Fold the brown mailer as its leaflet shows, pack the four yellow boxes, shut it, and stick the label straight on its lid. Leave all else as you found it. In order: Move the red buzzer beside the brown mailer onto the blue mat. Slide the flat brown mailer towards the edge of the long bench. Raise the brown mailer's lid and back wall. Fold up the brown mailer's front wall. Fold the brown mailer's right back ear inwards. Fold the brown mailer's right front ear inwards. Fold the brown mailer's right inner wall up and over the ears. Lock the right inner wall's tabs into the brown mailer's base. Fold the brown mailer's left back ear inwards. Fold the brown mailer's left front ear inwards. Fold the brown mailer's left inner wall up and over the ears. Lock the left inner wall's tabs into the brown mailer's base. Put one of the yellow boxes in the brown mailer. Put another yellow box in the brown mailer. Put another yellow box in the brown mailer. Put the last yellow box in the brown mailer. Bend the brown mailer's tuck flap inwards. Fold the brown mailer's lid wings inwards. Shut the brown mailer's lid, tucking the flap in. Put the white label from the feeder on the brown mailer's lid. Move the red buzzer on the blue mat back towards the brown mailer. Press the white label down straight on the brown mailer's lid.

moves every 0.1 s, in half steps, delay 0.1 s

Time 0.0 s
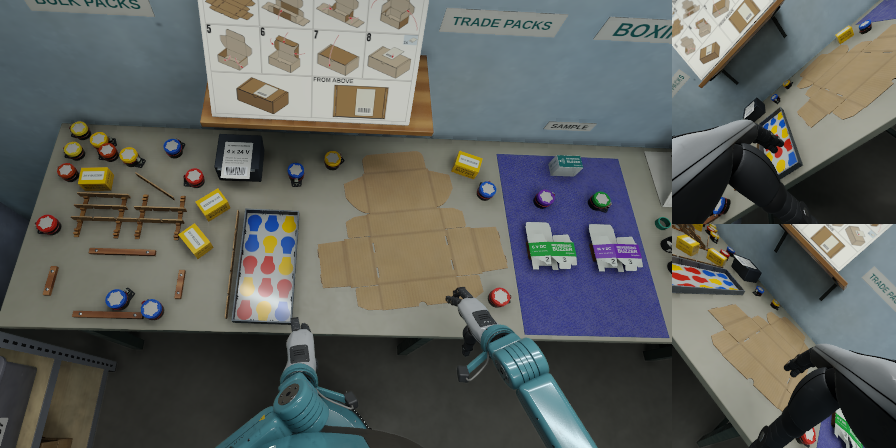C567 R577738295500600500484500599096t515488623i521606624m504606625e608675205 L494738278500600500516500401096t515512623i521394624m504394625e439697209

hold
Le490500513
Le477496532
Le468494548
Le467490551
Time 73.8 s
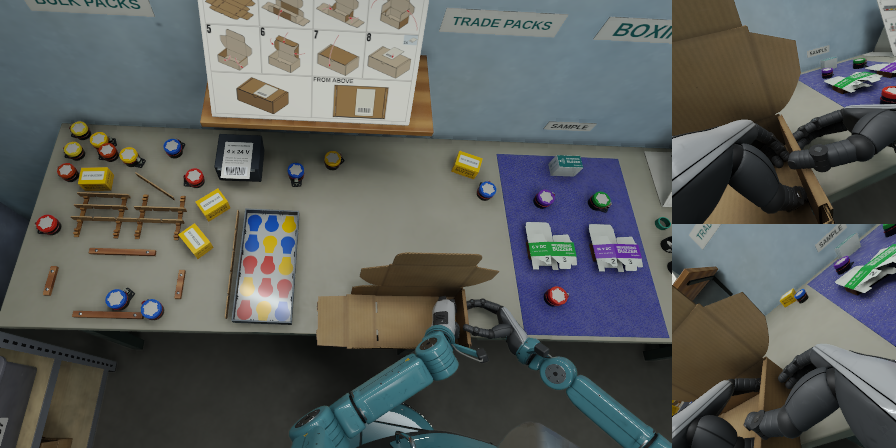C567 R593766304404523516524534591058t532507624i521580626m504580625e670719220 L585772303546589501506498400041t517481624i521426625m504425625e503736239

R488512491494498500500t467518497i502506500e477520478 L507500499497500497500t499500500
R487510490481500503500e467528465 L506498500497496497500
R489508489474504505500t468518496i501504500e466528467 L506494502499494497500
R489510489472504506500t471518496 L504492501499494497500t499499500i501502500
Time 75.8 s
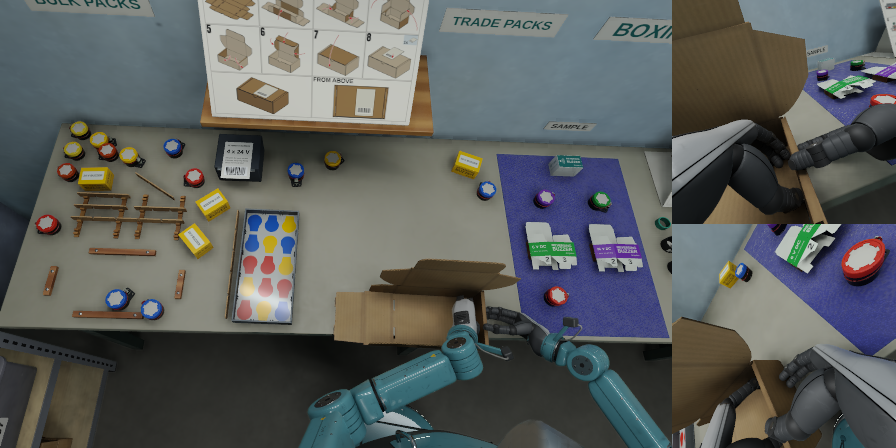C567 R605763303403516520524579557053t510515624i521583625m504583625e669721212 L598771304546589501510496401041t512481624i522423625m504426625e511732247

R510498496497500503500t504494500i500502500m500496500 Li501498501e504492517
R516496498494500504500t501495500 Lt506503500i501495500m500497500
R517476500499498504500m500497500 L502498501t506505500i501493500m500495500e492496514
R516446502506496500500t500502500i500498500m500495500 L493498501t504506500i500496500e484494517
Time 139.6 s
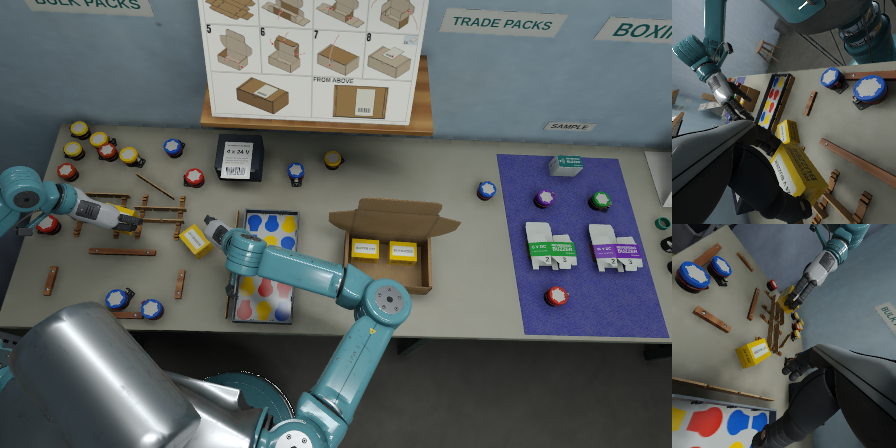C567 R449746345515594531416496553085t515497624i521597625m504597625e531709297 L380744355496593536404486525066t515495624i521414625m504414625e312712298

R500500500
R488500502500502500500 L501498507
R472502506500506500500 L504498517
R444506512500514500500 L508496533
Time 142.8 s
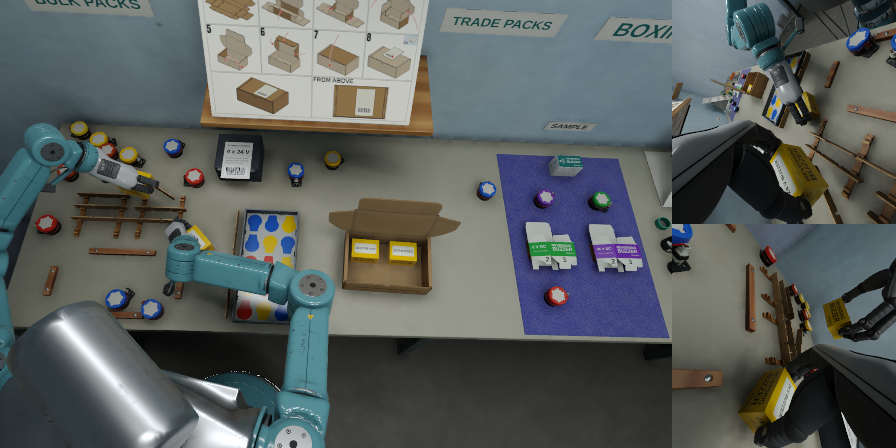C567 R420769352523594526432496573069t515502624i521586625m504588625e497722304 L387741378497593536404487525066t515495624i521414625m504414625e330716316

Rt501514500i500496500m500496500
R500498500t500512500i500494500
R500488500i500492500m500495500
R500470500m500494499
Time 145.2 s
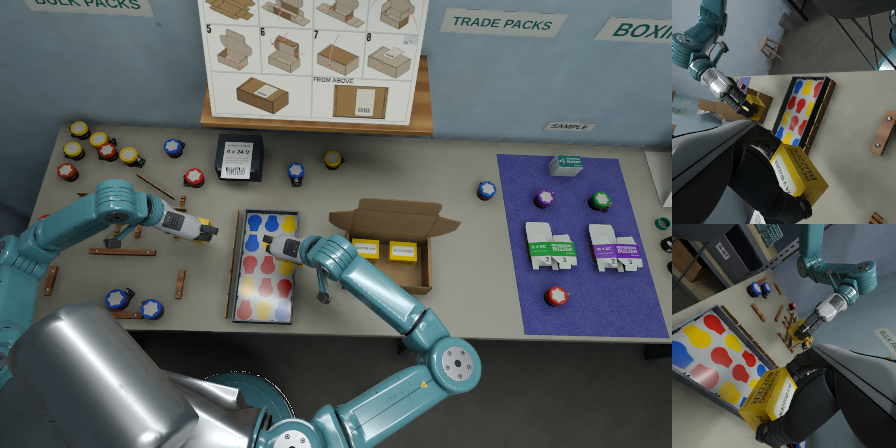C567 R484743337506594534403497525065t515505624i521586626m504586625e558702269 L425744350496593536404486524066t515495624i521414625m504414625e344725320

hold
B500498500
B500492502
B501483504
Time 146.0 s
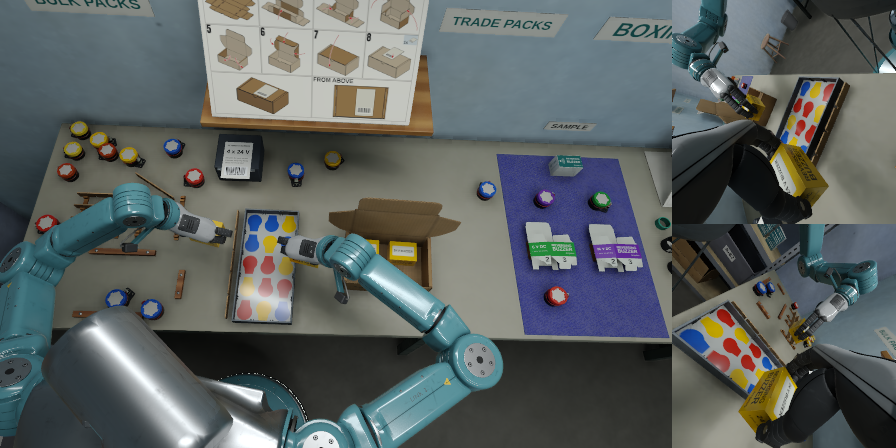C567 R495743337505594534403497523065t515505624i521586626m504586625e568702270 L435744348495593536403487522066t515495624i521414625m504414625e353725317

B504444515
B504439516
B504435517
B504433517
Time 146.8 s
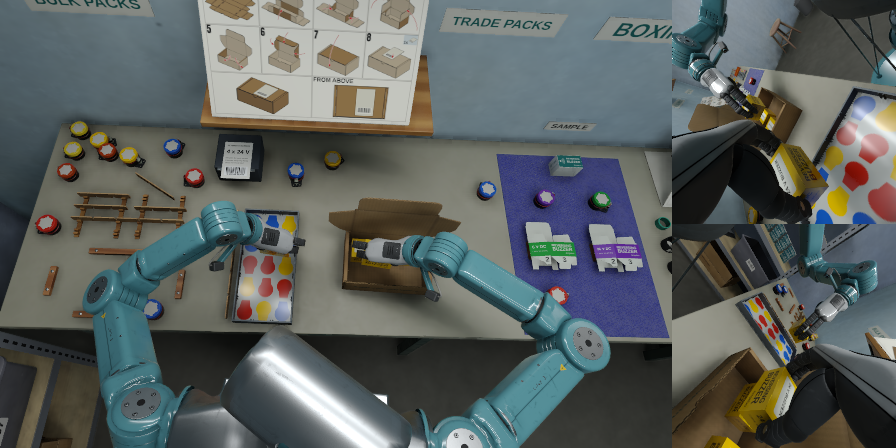C567 R538743337502594534401497513065t516505624i521586626m504586625e617702278 L478744342492593535402487512066t515495624i521414625m504414625e399725303

B504439516
B504444515
B503449513
B502456511
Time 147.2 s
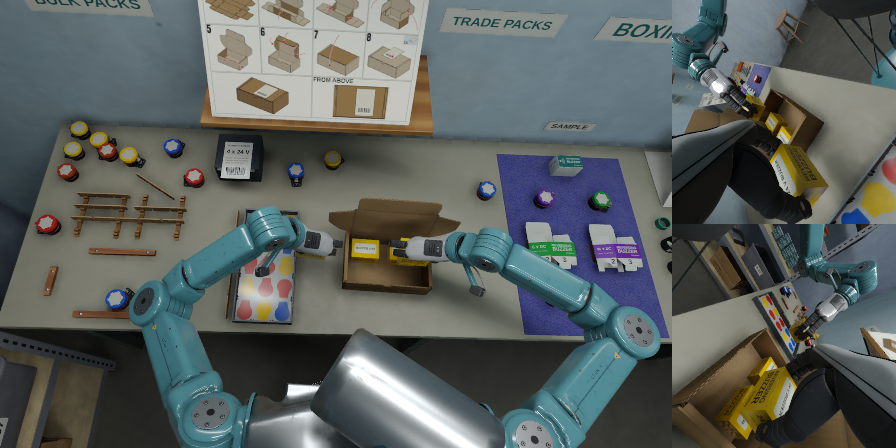C567 R559743339500594534400497508065t516505624i521586626m504586625e641702284 L499744341490593535401486507066t515495624i521414625m504414625e422725298

B502464509
B502472508
B501481505
B500490503
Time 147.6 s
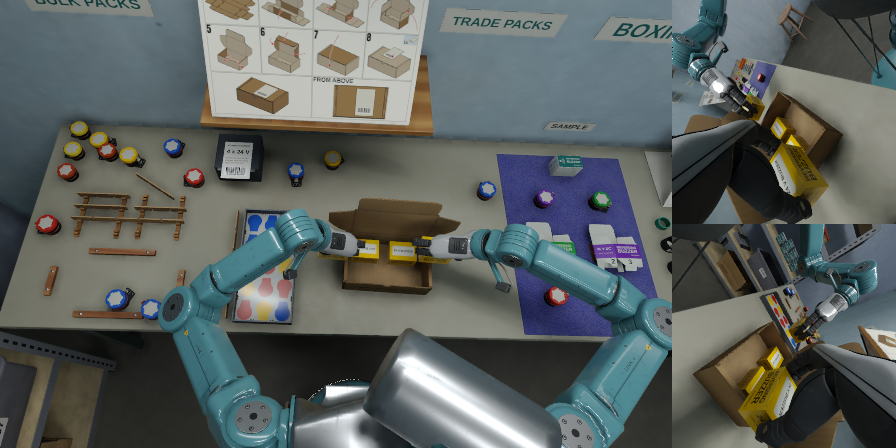C567 R571744340499594534400497505065t516505624i521586626m504586625e655702288 L511744341489593535401486505066t515495624i521414625m504414625e436725296

hold
hold
hold
hold
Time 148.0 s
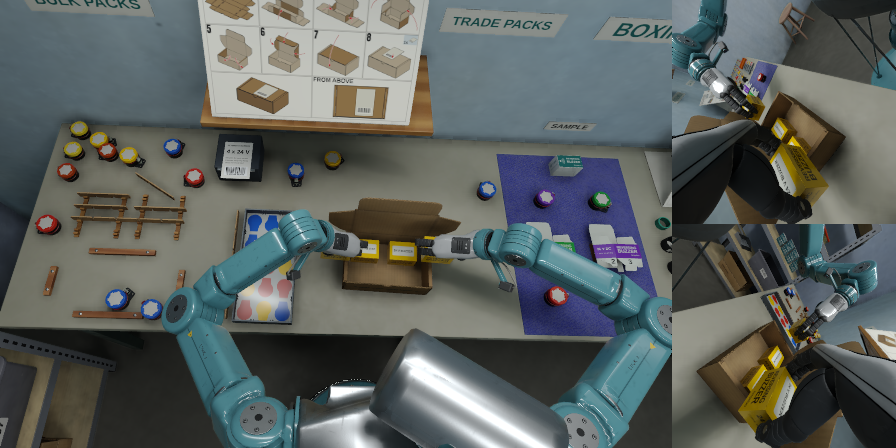C567 R572743340499594534400497505065t516505624i521586626m504586625e658702288 L511744341489593535401487504066t515495624i521414625m504414625e438725295

hold
L510502496
L525504491
L551508481
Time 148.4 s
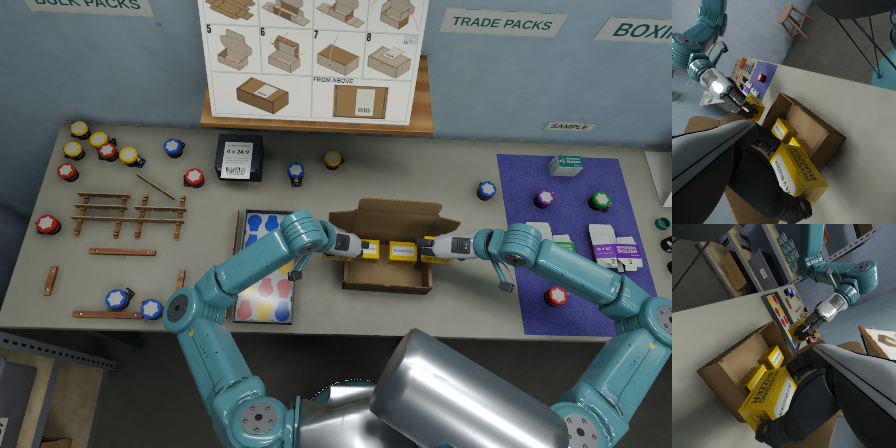C567 R572743340499594534400497505065t516505624i521586626m504586625e658702288 L513744340489593534401487504066t515495624i521414625m504414625e439725295

L568510475
L576510472
L571510474
L556508479
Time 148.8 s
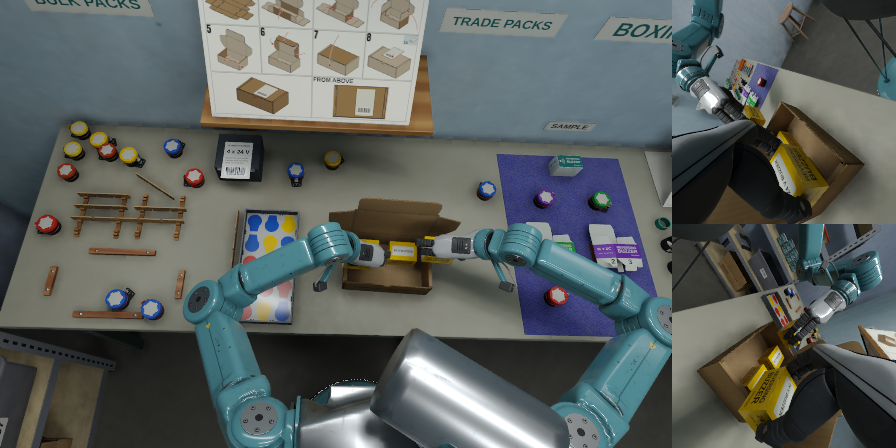C567 R572743340499594534400497505065t516505624i521586626m504586625e658702288 L527746335489593534401486504066t515495624i521414625m504414625e447727299

L536506486
L516502493
L505500498
hold
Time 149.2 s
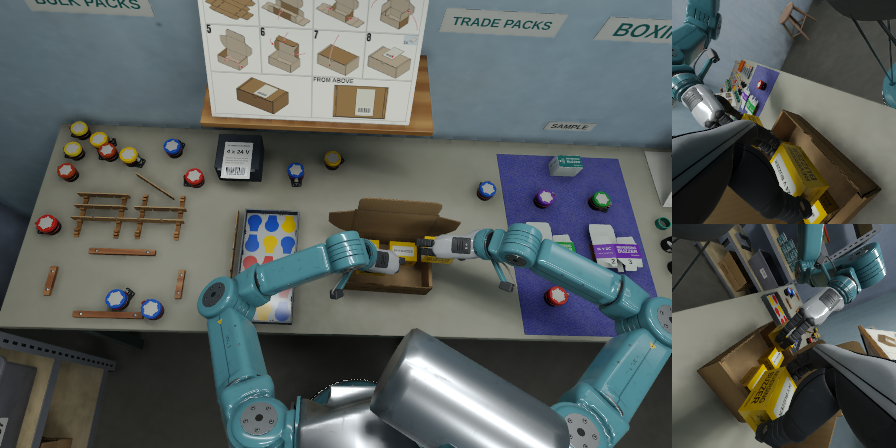C567 R572743340499594535400497505065t516505624i521586626m504586625e658702288 L533747332489593535401486504066t515495624i521414625m504414625e454729301

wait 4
L497500501
hold
hold
hold
L500514500
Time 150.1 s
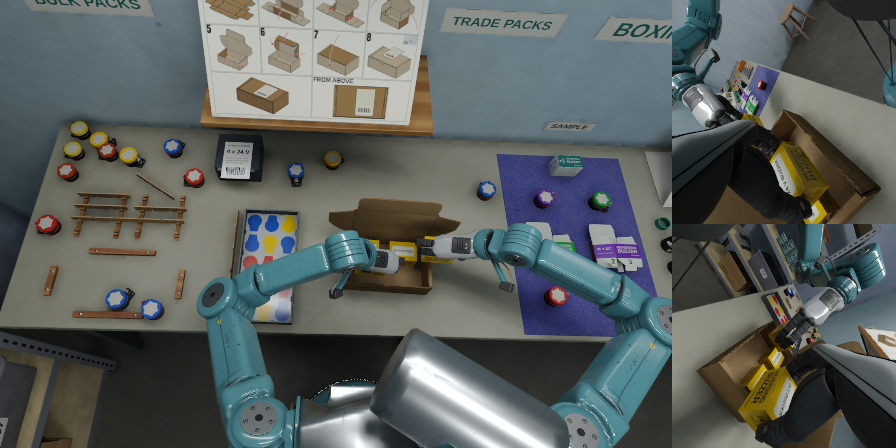C567 R572743340499594534400497505065t516505624i521586626m504586625e658702288 L533747333489593535401487504066t515495624i521414625m504414625e453729301

L501530503
L500548504502502501500
L501558503502504501500
L502558501
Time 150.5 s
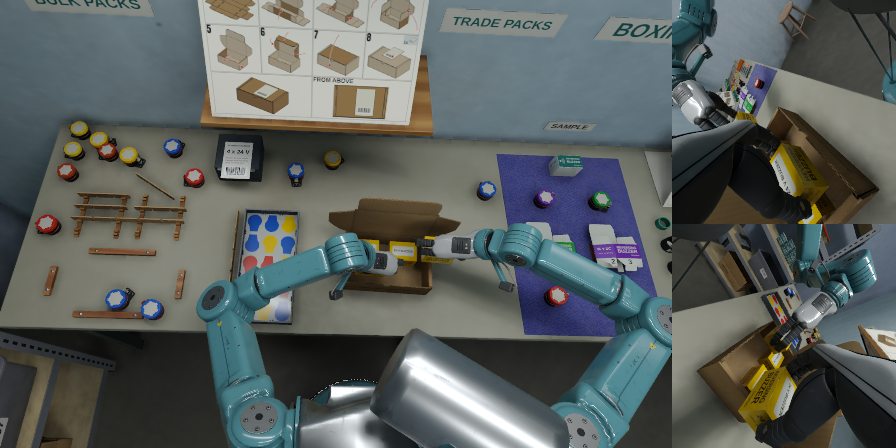C567 R572743340499594534400497505065t516505624i521586626m504586625e658702288 L533753333489593535401486505066t515495624i521414625m504414625e453731299

L502554501
L500546500
L500536500
L500528500
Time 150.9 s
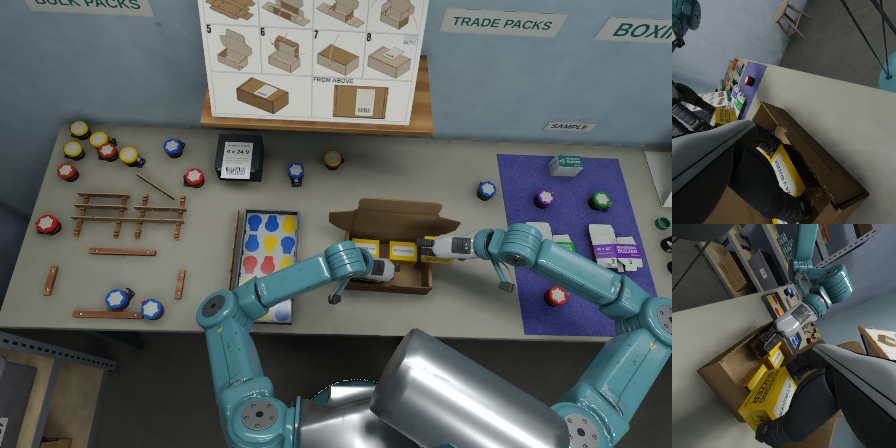C567 R572743340499594534400497505065t516505624i521586626m504586625e658702288 L533764333489593535401486506066t515495624i521414625m504414625e452736295

L500520500t501491500i500505500m500503500
L500512500t500497500i500502500m500501500
Lt500501500i500499500m500499500
Lt500501500i500498500m500498500
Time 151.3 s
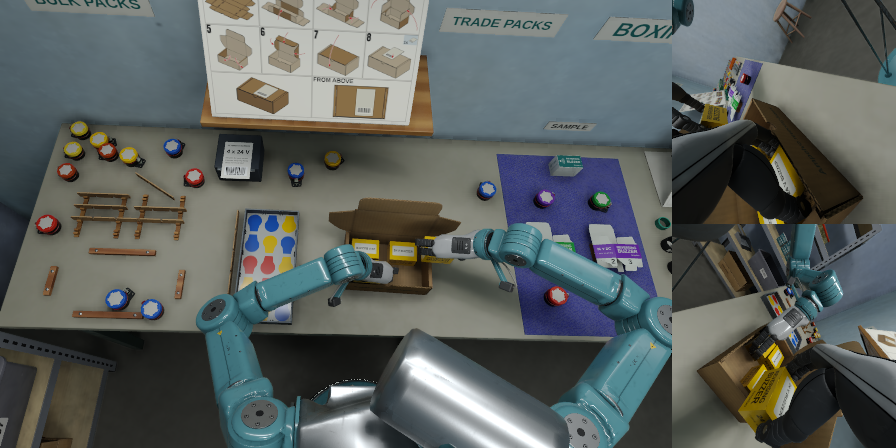C567 R572743340499594535400497505065t516505624i521586626m504586625e658702288 L533769333489593536401486506067t515495624i521414625m504414625e451738294

Lt500501500i500498500m500498500
Lt500502500i500498500m500497500
Rt499511500i499493500m501495500 Lt500502500i500498500
L500498500i500498500m500498500
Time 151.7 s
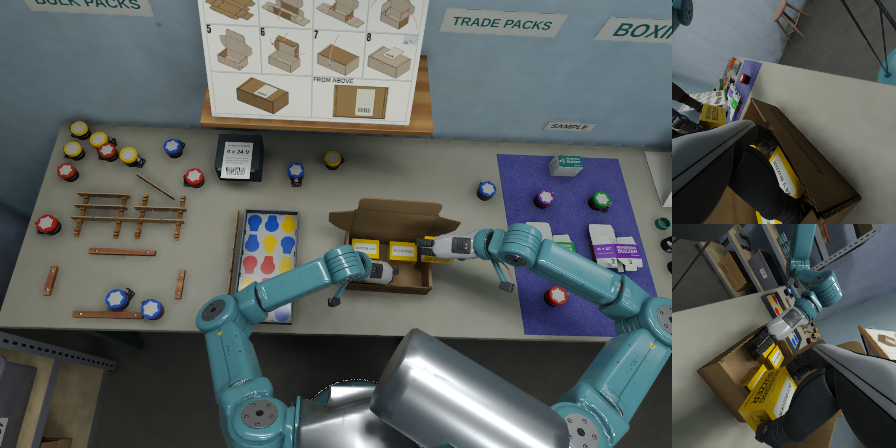C567 R572743340499594534400497505065t516505624i521586626m504586625e658702288 L533769333489593535401486506071t515498624i521411625m504411625e451738294

Lt501500500i500498500m500498500
hold
L500498500t500499500
L500488500
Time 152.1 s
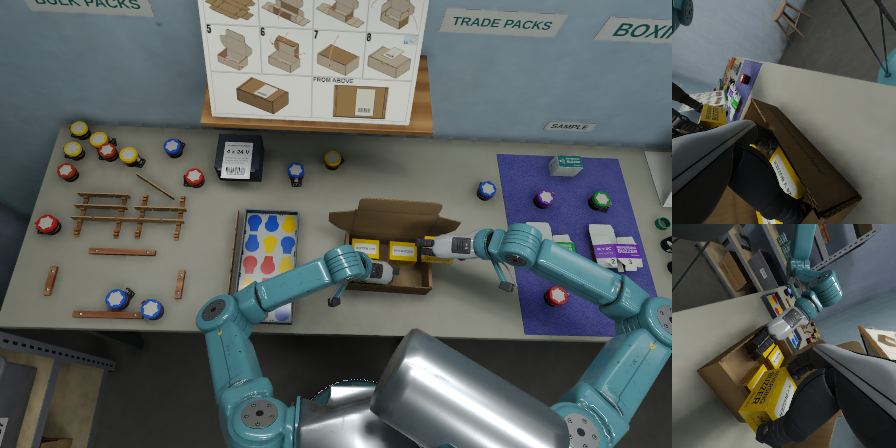C567 R572743340499594535400497505065t515505624i521586626m505586626e658702288 L533769333489593535401486506075t515498624i521409625m504409625e451738294

L500474500
L500458500
L497448501498500499500t500496500i500503500m500503500
Rt501512500 L491432501494494498500t500497500i500501500m500501500
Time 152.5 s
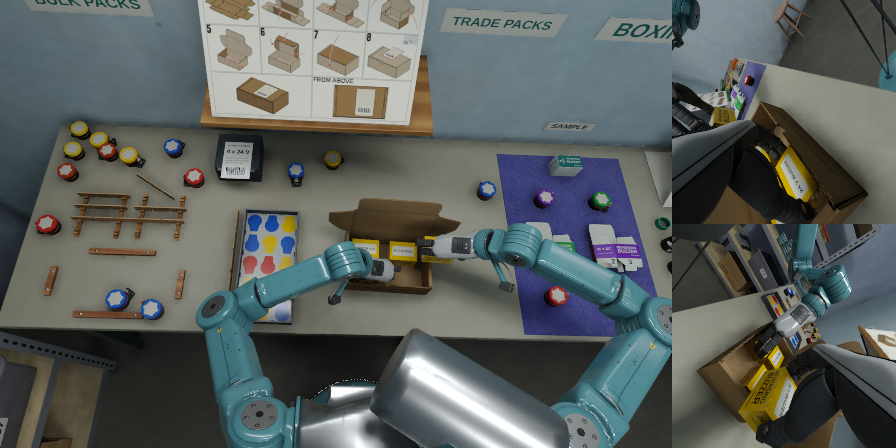C567 R572743340499594535400497505065t515505624i521586626m505586626e658702288 L533762333489593535401486506074t515498624i521409625m504408625e452736296

L481422503491488494500t500493501i500504501m500502500
L470438505485482490500t500499500i500501500
R498500499 L461464506480476486500t500496500i500503500m500502500
R491502496 L457482506479472483500t500501500i500499500m500502500
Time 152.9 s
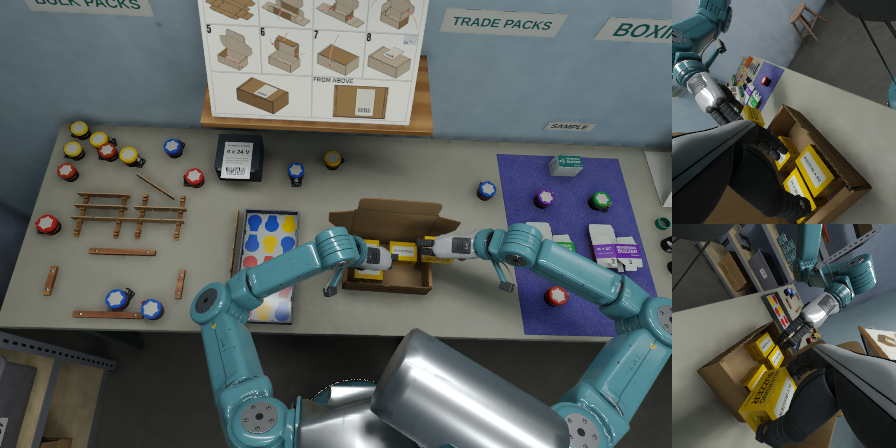C567 R572743340499594535400497505065t515505624i521586626m505586626e658702288 L529749334492596527400492497067t515493625i521412626m504411625e450730299

R478504489 L457488506481472484500t500499500i500500499
R461508480 L456488508481472484500t500502500
R444512473500498500500 L454488507481472484500t500501500i500501500
R436514470 L454490507479472483500
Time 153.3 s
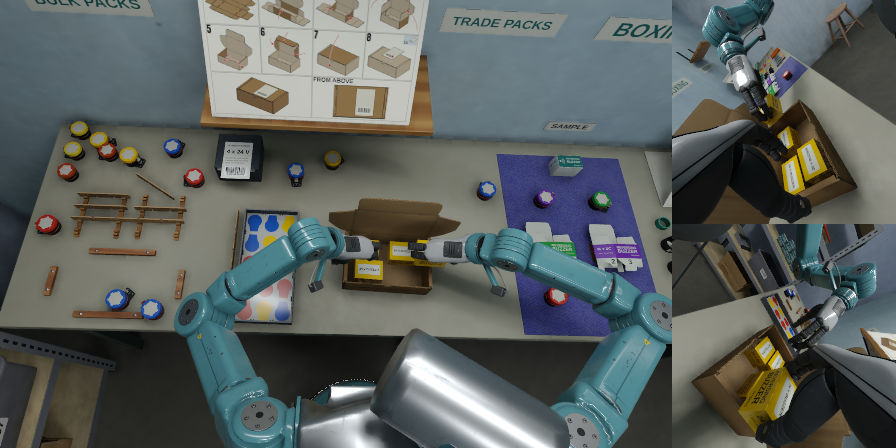C567 R566745337499594535400497505065t515505624i521586626m505586626e656703290 L520746335500599511403502477066t515493625i521412625m504412625e443731294

R438512471499498502500 L455490506479472483500
R453508477 L457490506481472484500
R469506486 L455490506480474486500
R486502492 L455490506478474485500
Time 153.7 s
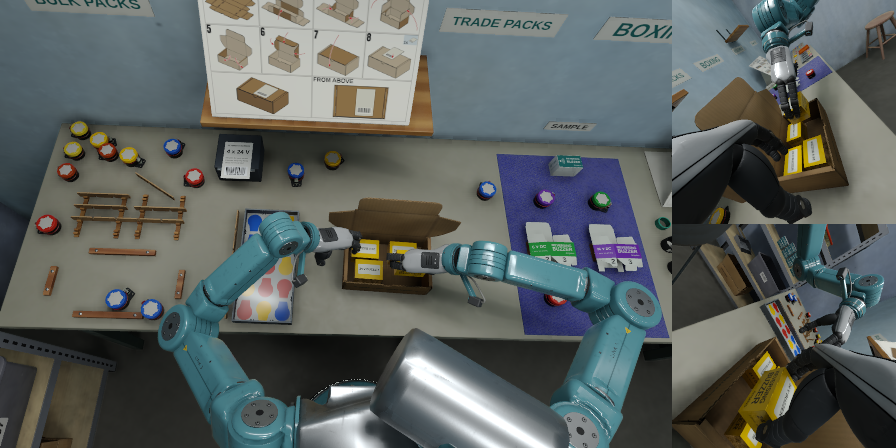C567 R555747332498594534400497504065t515505624i521586626m505586626e649706297 L511744335511599497410509457066t515494625i521413626m504412625e435731288

L455488506479472483500
R500500500 L455490506481472484500
L455490506481472484500
L455490506481472484500
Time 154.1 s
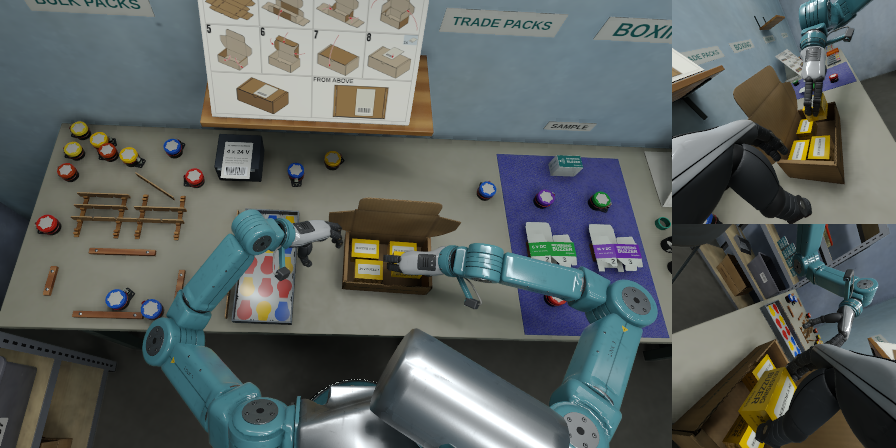C567 R553747332498594534400496504065t515505624i521586626m505586626e647707297 L501742336524596486422511439066t515494625i521413626m504412625e429730282

L455490506479474483500
L455490506479474483500
L455490506480472486500
L454492503480472486500
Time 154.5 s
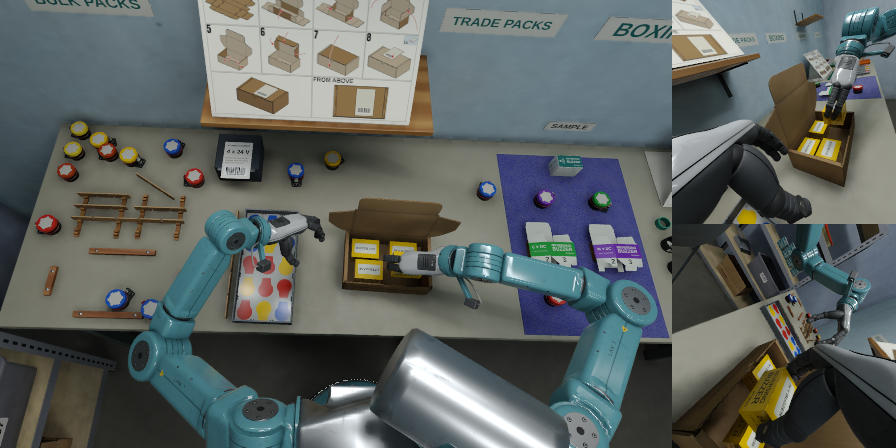C567 R553747332498594534400496504065t515505624i521586626m505586626e647707297 L493739337539589478437509423066t515494625i521413626m504412625e424729275

L454492503481474484500
L455492504481474484500
L460492503482476486500
L471494501485482490500
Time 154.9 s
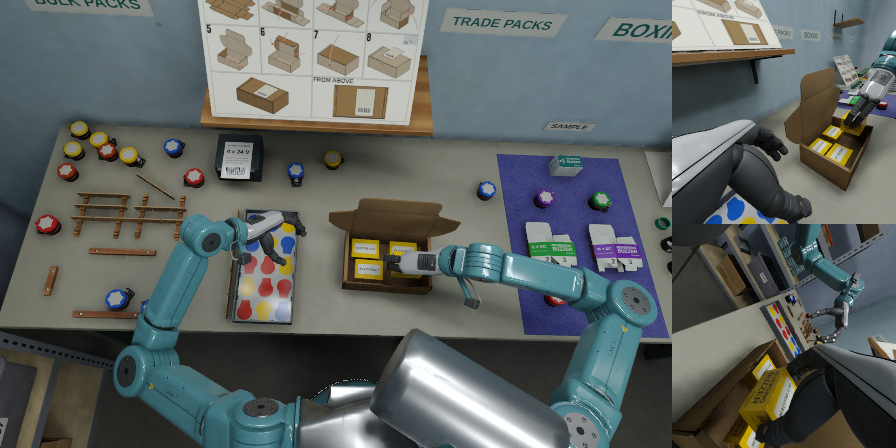C567 R553747332498594534400496504065t515505624i521586626m505586626e647707297 L484737338554581475454503411066t515494625i521413626m504412625e419727269

Rt501512500m499495499 L482496501492488493500
L491500501497494497500
hold
L500500500
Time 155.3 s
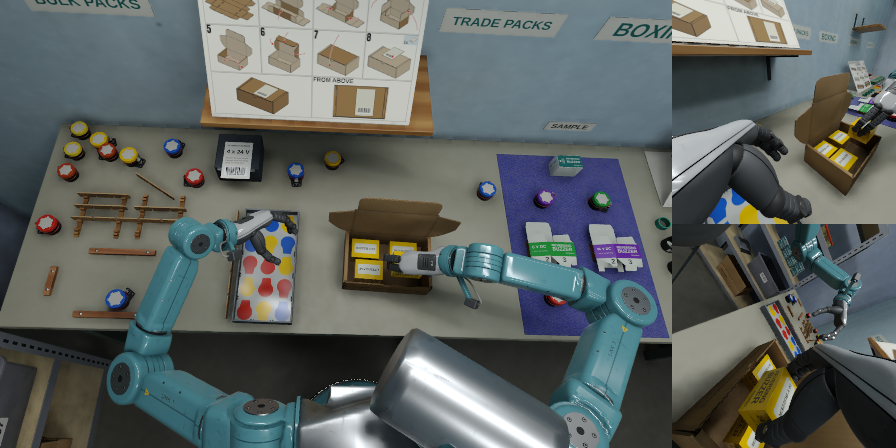C567 R553747332498594534400496504065t516505624i521586626m504586625e647707297 L480736338559577475461500408066t515494625i521413626m504412625e417726266

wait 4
R498500499
hold
hold
hold
R502514501
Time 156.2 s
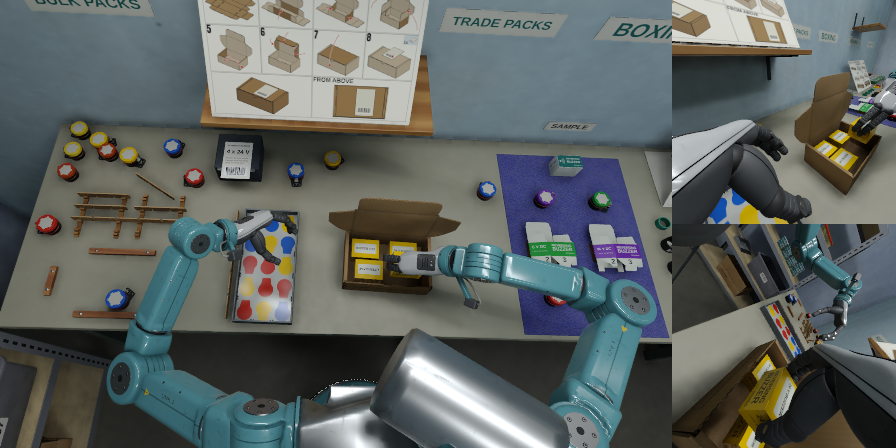C567 R553747332498594534400496504065t516505624i520586626m504586625e647707298 L480736338559577475461500408066t515494625i521413626m504412625e417726266

R501530503
R503548503t499512500i501494500m501496499
R503558503
R501560503
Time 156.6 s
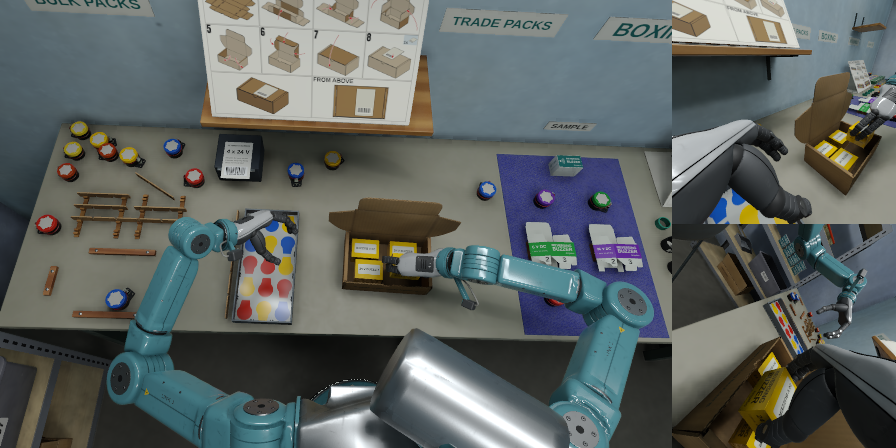C567 R553753332498594534400496504065t516505624i521586626m504586625e647710297 L480736338559577475461500408066t515494625i521413626m504412625e417726266

R500554500500498500500
R500544500e498514495
R500536500e499510497
R500528500 L501498503501500496500
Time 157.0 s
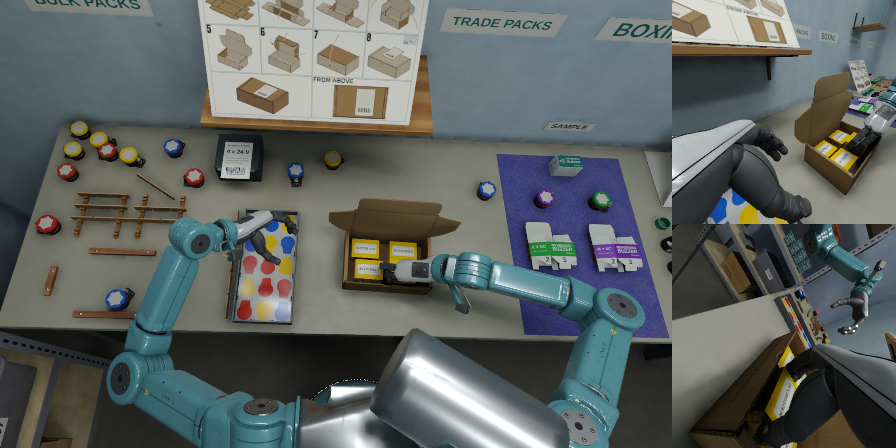C567 R554764332498594534400496503065t515505624i522586626m505586625e647715295 L480736338559577475461500408066t515494625i521413626m504412625e417726266

R500522500t500509500i499495500m500496500 L504496506506500491500
R500512500t500503500i500498500m500499500 L509492510513500484500
Rt500499500i500501500m500501500 L514490514520502478500
Rt500499500i500502500m501502500 L516490519523502475500
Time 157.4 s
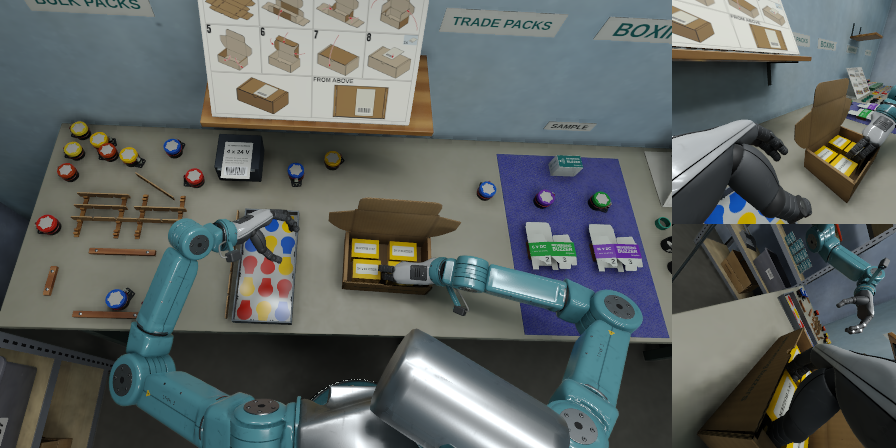C567 R553768332496594535400495503066t515505624i521586626m504586625e647717294 L481735339563574478461507408066t515494625i521413626m504412625e418728265

R502506501t500499500i500502500m501503500 L515488521526500474500
R500494500t500498500i500503500m501503500 L515488521526500474500
R500480500t500498500m501504500 L516488519524500471500
R498460499 L516486519524500471500
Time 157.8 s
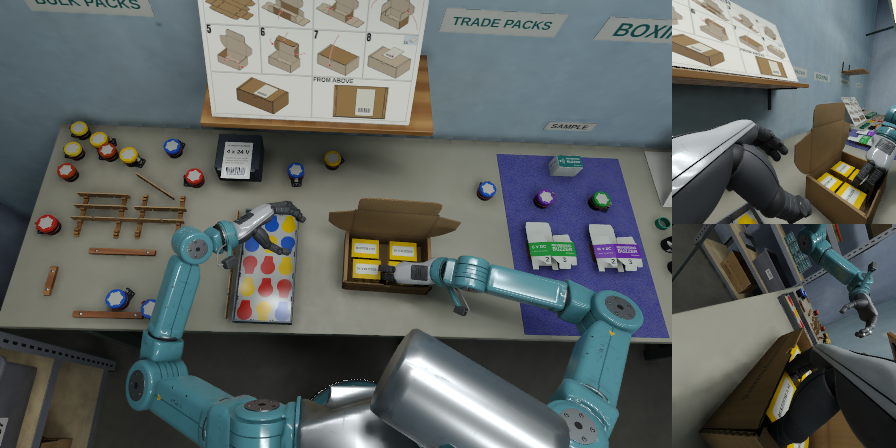C567 R554768332497594534400495503071t515503624i521588626m504589625e647716294 L485732344576564490463530412066t515494625i521413626m504412625e423737263

R499444497i500503500m500503500 L516488519524500473500
R493426495496506499500 L518488520526500474500
R484418491491512501500m499501501 L518490520526502472500
R468434483484518502500 L518490520526502472500
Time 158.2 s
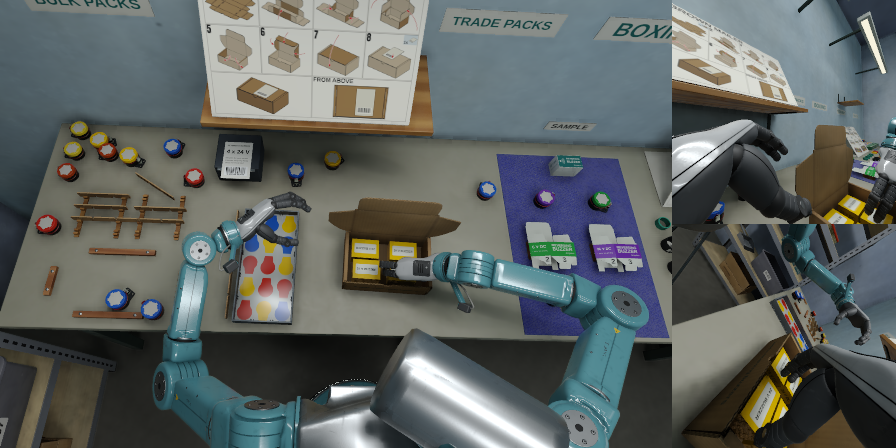C567 R553757332498594533400496505076t515501624i521592626m505592625e647712297 L489729348588548500472552419066t515494625i521413626m504412625e432746264

R458462475478524502500 L520488521524500473500
R453486473475530503500 L519488523524500473500
R453500473477530504500 L517488522524502473500
R457516474479526504500 L518490520524502473500
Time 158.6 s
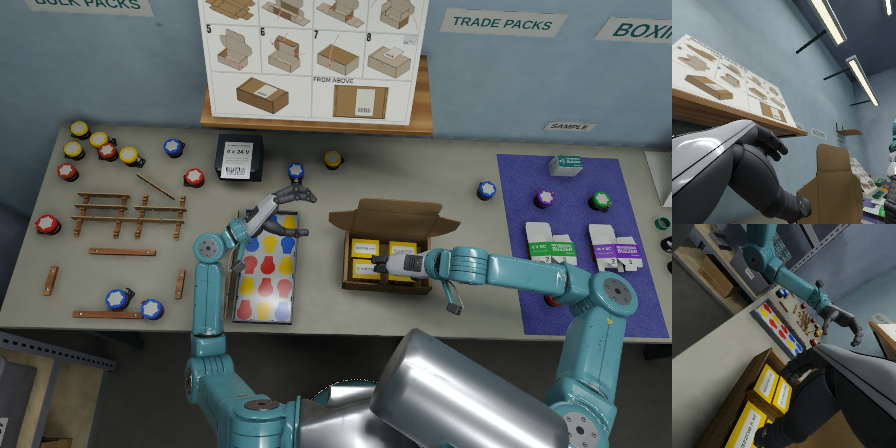C567 R545747327501598520402497522076t515501624i521592626m504593626e639709303 L493726353596528506484570431066t515494625i521413626m504412625e445753268

R463528479481522503500e464518514 L517490517522500477500
R478536489488514502500 L514492514517500483500
R492534499 L507496509511500489500
R499522502 L505498504505500493500
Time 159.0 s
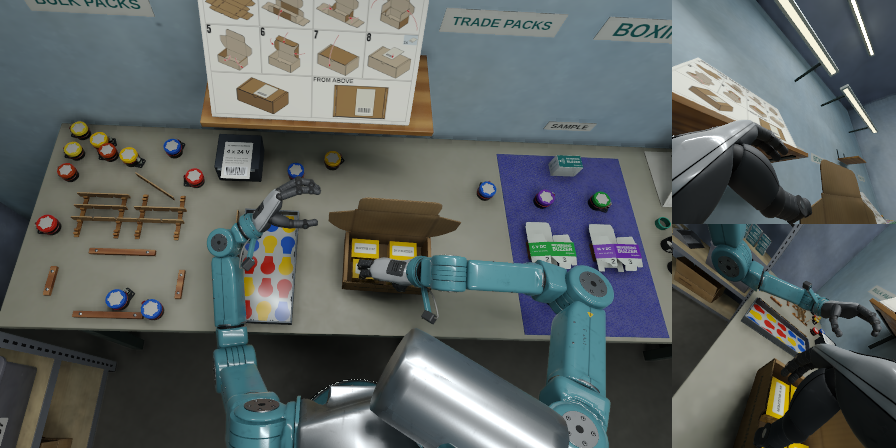C567 R538752322501600507407498537076t515501624i521592626m504593626e632713306 L497723357599511508496582443066t515494625i521413626m504412625e457756273

hold
hold
hold
R500512500 L514500503499500502500
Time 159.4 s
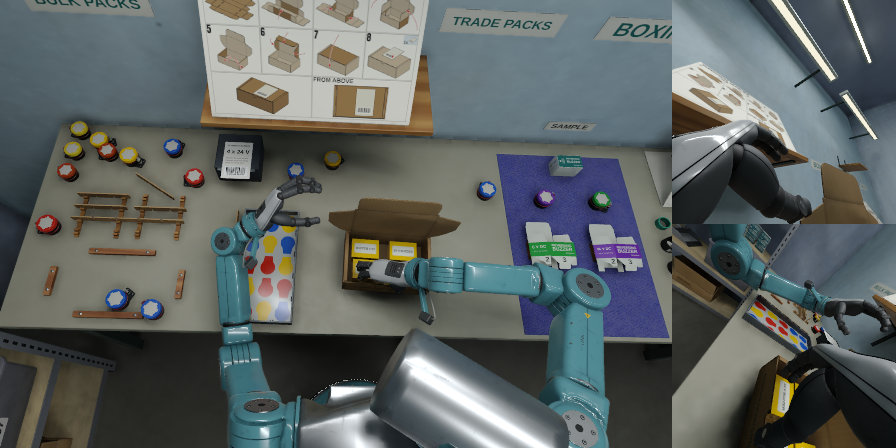C567 R538755323501600507407498537076t515501624i521592626m504593626e632715305 L497722357599507509499583445066t515494625i521413626m504412625e459756274

R499524502t500501500 L532500506500502504500
R499530502500496500500i500499500m500499500 L552498504507504509500
R499528502500492500500 L566498501511504515500
R499518502503488499500 L574496499512506518500
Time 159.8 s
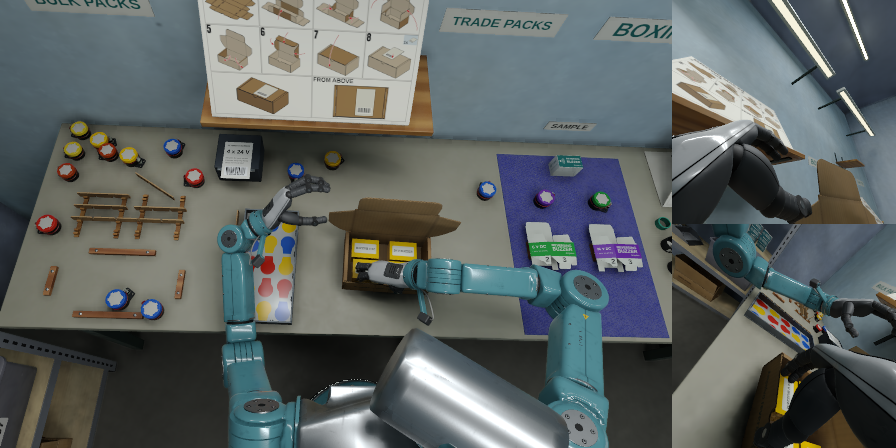C567 R538759323501600507407498536075t515501624i521592626m504592626e632717304 L503723358599511507495584446066t515494625i521413626m504412625e461756275

R500508500503488499500 L575498500512506520500
R500502500 L574498499512506518500
L568496497515506517500e503488519
L543498494522504515500e489484517
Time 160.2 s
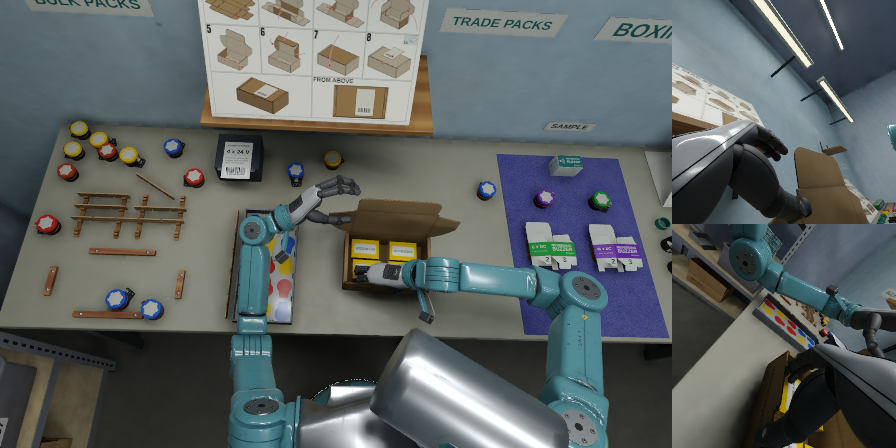C567 R538762323501600508405498530075t515502624i521592626m504592626e632717304 L519723358597523505482587454066t515494625i521413626m504412625e465755279

L518502492531504514500e490486515
L506502491536506512500
L504502491536506512500
L504502491536506512500
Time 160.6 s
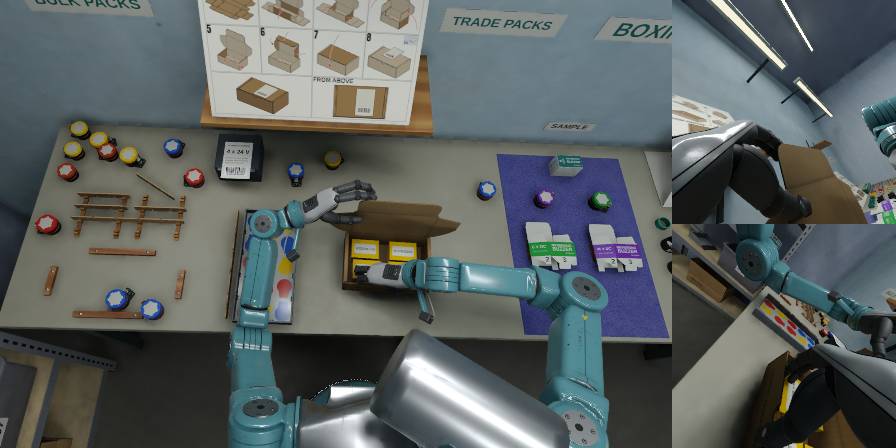C567 R538762323501600508405498530075t515502624i521592626m504592626e632717304 L525723356595532507471592474066t515494625i521413626m504412625e464752283

L504502491536506512500
L504502491538506513500
L504504491537508515500t496500500
L503506493536508519500i501501500
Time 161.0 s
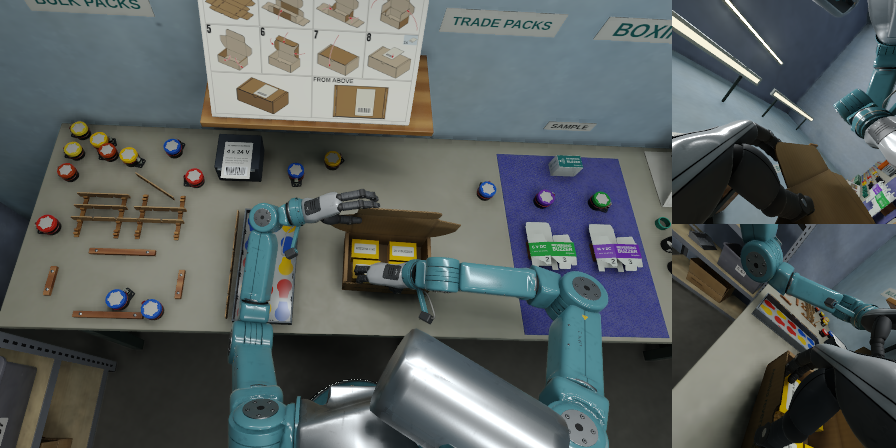C567 R538762323501600508405498530075t515502624i521592626m504592626e632717304 L526723354592537512463593500067t519493625i520412625m504412625e464750285

L501508492535506520500t492501499
L499510491533506524500t490502499i502502500
R498500499500498500500 L497512490532506528500t489503499i502503500
L497512492529504531500t488505499
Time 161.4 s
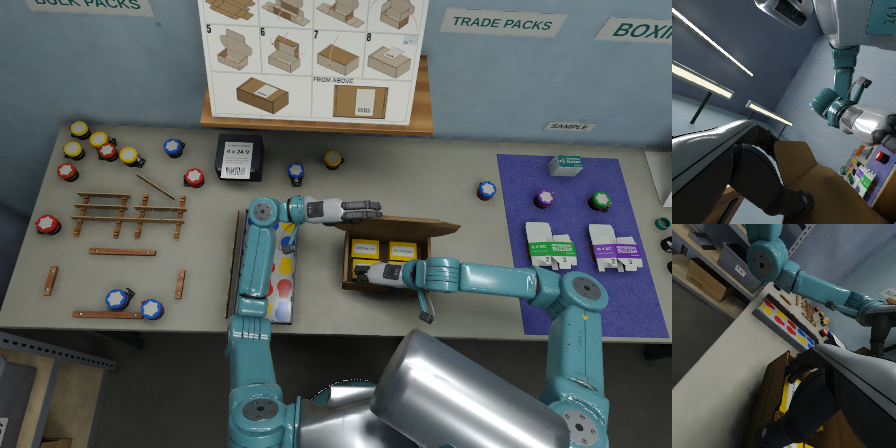C567 R538762323501600508405498530075t515502624i521592625m504592626e632717304 L526725352587545518451584523064t521490625i520411625m504412625e462748288

R500500500i501500499 L497512492525502534500t488506499i502505500
L498512495523498535500t488507499
L498512495522496537500i503505501
Ri501500500 L497512497519494538500t491508499
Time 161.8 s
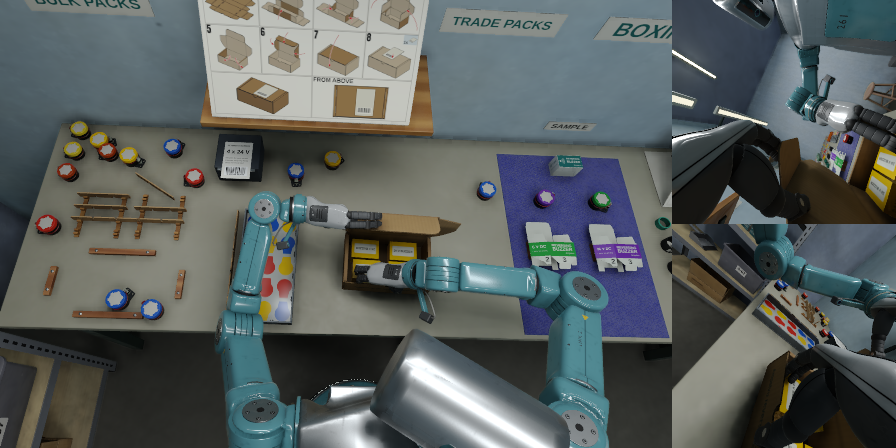C567 R538762323501600508405498530075t515502624i521592625m504592626e632717304 L525727351576559526435566537063t515490624i520412625m504412625e457745290

L497512497517494539500
Ri501499501 L500512496513492538500t494508498
L500512496512492535500
Ri501498501 L501510498509492525500t497506499
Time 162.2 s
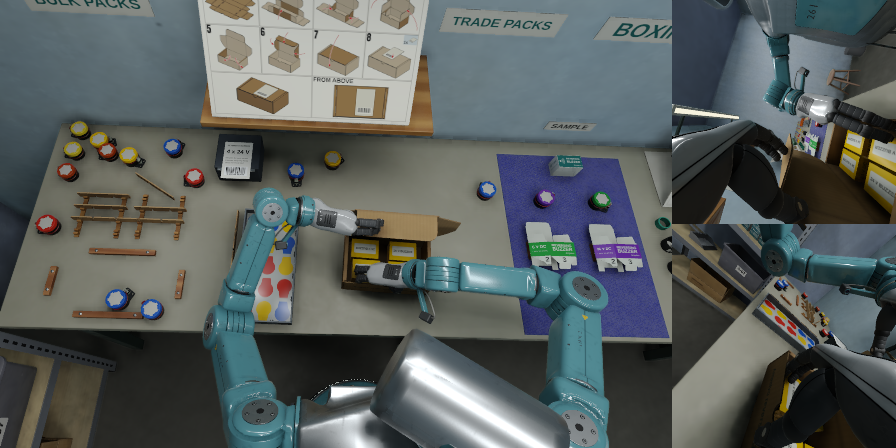C567 R538762323501600508405499530075t515502624i521593625m504592626e632717304 L524729350557573537419543541066t511494624i522413626m504412625e453741291

L500506500506494517500t501503500i500502500
L500506500t504495501i499503500m500502500
R500500500500500500500t500499500m500501499 Lt504492501i499504500
R501498498500504500500 L497500501495498502500t503496501i499502500m501500500
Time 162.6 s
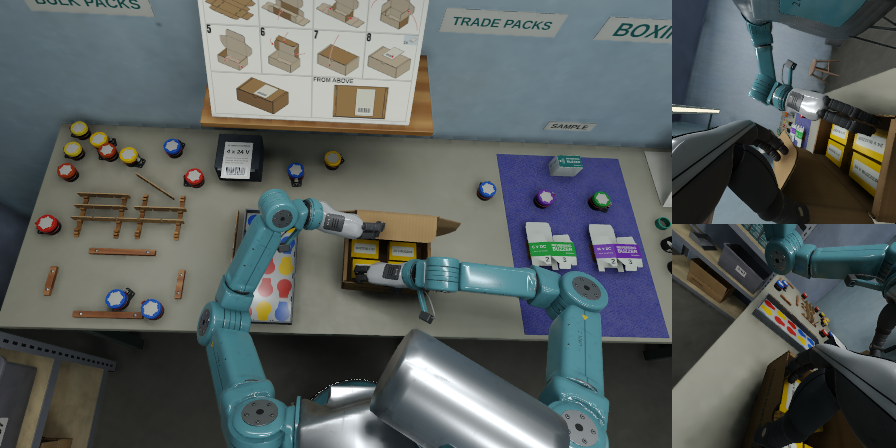C567 R537762323501600508405498530075t515502624i521593625m504592626e632717304 L524730350546578543413530539068t511496624i522413626m504413625e451739293

R501492498498508499500t499499500m500501500 L496494500488494502500t502504501i500496500m500495500
R501470496497508501500 L493484501478490500500t501509500i500493500m500492500
R504446495499504502500t500498500i501501500m500502500 L490476503470486499500t501508500i500493500
R522426498503494508500i501502500 L488470508467482497500i500495500
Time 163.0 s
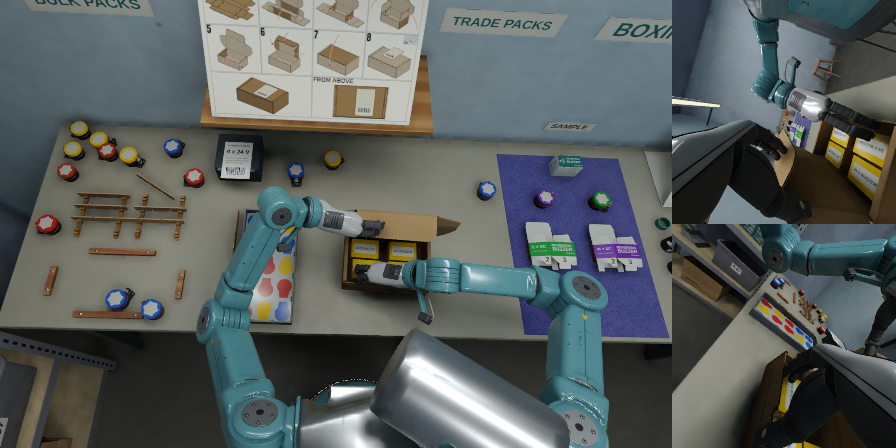C567 R538759323501600507406499534076t515501624i521591626m504593625e632716304 L523729349544581538411532533072t514496625i521409626m504409626e451737294

R544418503507484514500i500503500m500501500 L488468514467482496500
R561418505510478519500i499502500 L488472523472494495500
R569420506509474521500 L488480530478508491500
R571422507509472521500 L490490530487520490500i500502500
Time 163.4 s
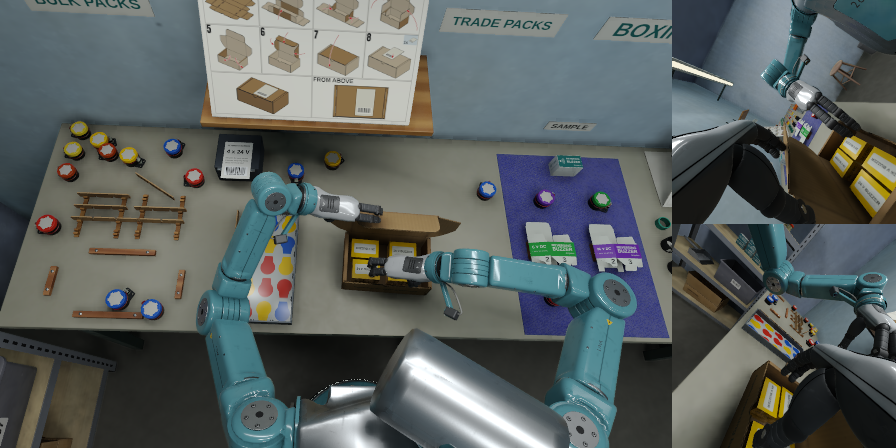C567 R545743323491599511404489525080t515499624i522594626m504594625e643709300 L520723352543587523410540516081t515501625i521404625m504406625e451732298

R570422509510472523500 L493498527497528490500
R568424512510474523500 L496502520501526492500
R566430522508474523500 L499502514502516494500
R556444542509474521500 L499502508501508498500
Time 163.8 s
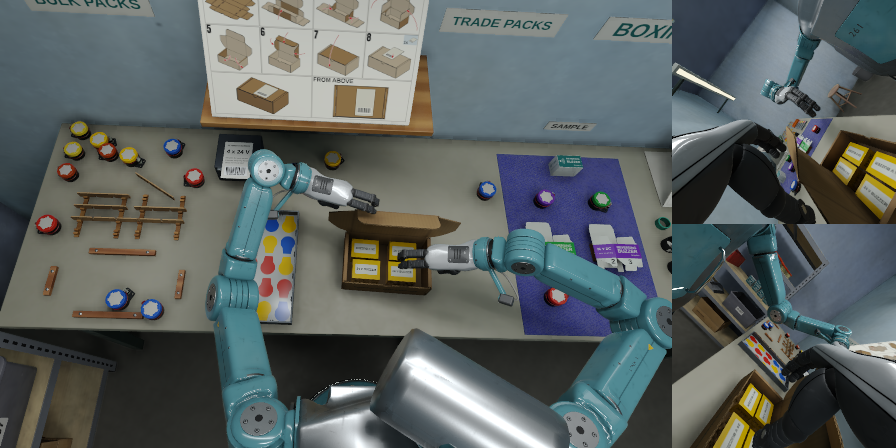C567 R559726324473595515404472505080t515499624i521594626m504594625e658703288 L519722357552585510417548529080t515501625i521406626m504406625e457726304

R543458565511474522500
R529474585509476521500
R520490596508480518500e455520547
R510514592506486513500e451518547
